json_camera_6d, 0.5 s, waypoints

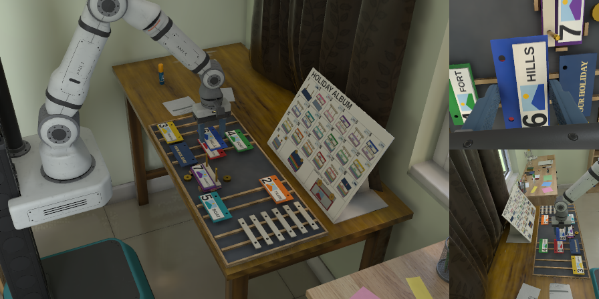R -40 -44 1741, -1 79 61, -92 24 -32, 57. Camera 1112, 1 -80 -60
{"arm": {"position": [-0.040, -0.044, 1.741], "rotation": [0.396, 0.561, -0.727, -0.918, 0.235, -0.319], "gripper": 0.057}}

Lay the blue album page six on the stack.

{"arm": {"position": [-0.059, 0.020, 1.651], "rotation": [0.396, 0.557, -0.730, -0.918, 0.232, -0.321], "gripper": 0.042}}
